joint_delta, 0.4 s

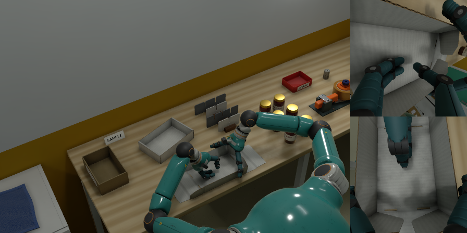R joints 84 64 -44 106 96 -77 61, 520 -110 28, 4 48 -88, 100 -8 1, 126, tips 0 -102 125, 12 102 129, -12 102 129. L joints 86 36 -38 95 -98 84 -28, 517 -48 25, -3 -58 -82, -5 -81 58, 18, tips 0 18 146, 12 -17 147, -12 -17 147. Torso joints 360. Camera -514 709 1444, 66 -37 -65, -54 -84 -6

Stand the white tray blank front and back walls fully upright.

R500498499500497502501500t500501501i500500500m500501499 L506504505496509506499537t500508500i500467502m500464503
